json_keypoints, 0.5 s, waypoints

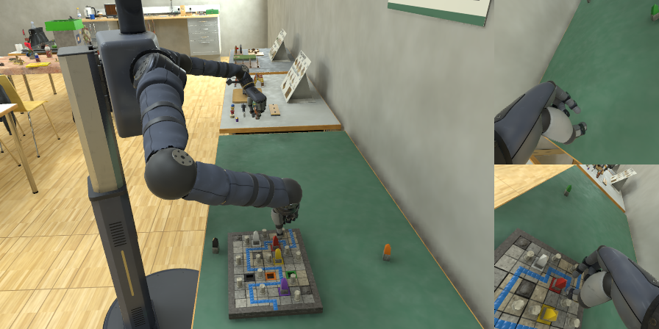R 321 -383 84, 1 1 -100, 44 90 1, 9, tips 15 30 125, 16 64 126, 6 44 72, -10 41 63, -22 40 58. L 601 399 143, 0 0 -100, -37 93 0, 8, tips 15 -30 124, 15 -64 126, 6 -43 74, -10 -40 66, -21 -39 60. Base. Camera -73 -1124 732, 33 82 -46, 92 -39 -3
{"right": {"points": [319.5, -383.7, 204.1, 314.7, -396.0, 84.0, 327.5, -369.7, 84.3], "thumb": [15.1, 29.6, 124.6], "index": [15.9, 63.6, 126.0], "middle": [6.3, 44.1, 72.1], "ring": [-9.7, 40.9, 63.3], "little": [-21.8, 39.9, 58.0]}, "left": {"points": [600.6, 399.9, 262.8, 595.4, 412.4, 142.8, 605.7, 386.2, 142.9], "thumb": [15.3, -30.3, 124.1], "index": [15.3, -63.6, 125.7], "middle": [6.2, -43.4, 74.2], "ring": [-10.0, -40.3, 66.3], "little": [-21.5, -38.8, 59.8]}, "base": [0.0, 0.0, 0.000]}

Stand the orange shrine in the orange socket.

{"right": {"points": [411.2, -436.5, 206.6, 399.5, -443.2, 86.4, 425.1, -429.2, 86.7], "thumb": [15.0, 29.7, 124.6], "index": [15.8, 63.6, 126.0], "middle": [6.3, 44.1, 74.6], "ring": [-9.7, 40.0, 65.5], "little": [-20.9, 38.9, 59.6]}, "left": {"points": [600.8, 399.7, 262.8, 595.6, 412.2, 142.7, 605.9, 386.0, 142.8], "thumb": [15.4, -30.2, 124.1], "index": [15.2, -63.5, 125.6], "middle": [6.1, -43.4, 73.8], "ring": [-10.0, -40.4, 66.3], "little": [-21.3, -38.7, 59.9]}, "base": [0.1, -0.1, 0.001]}
